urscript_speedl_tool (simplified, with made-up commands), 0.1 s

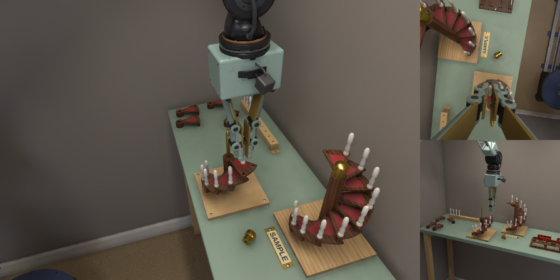R 48 437 502, 0 100 1, -96 0 -26, 8. Base. Camera 652, -4 63 78, 100 7 0

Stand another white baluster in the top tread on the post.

speedl(in_tool([0.000, 0.000, 0.000, 0.00, 0.00, 0.00]), a=5)
rq_move(255)
set_base([0.000, 0.000, 0.00])
